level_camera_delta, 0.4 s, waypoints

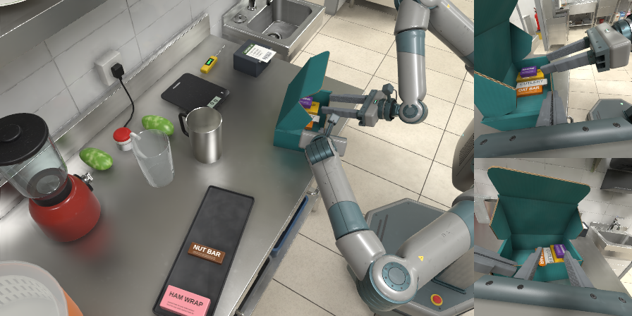R 296 861 891, -80 34 49, 52 1 85, 57. L 268 895 796, 23 57 79, 96 1 -28, 3. Base. Camera 968, -1 79 61, 100 1 0

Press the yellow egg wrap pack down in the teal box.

R501500499492501487521 L469506467499520500501 B500500500
